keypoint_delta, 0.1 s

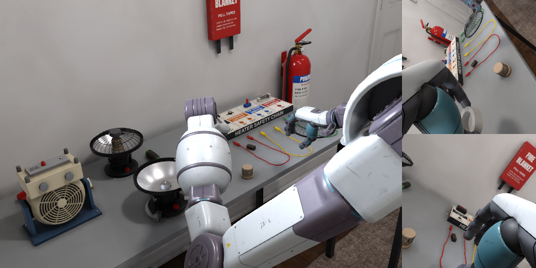R 294 704 1264, -25 90 35, -51 -43 75, 45, tips 22 25 153, 30 90 154, 6 91 154. L -17 693 1190, -34 90 28, -61 2 -79, 27, tips 22 -24 153, 22 -88 154, 9 -55 79. Base. Camera 1632, -3 47 88, 100 6 0

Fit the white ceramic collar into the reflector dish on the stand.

R500500500502502496498498503t500499500i500501500 L459483480509500511491501487t501485497i502515497m500500500 B500500500
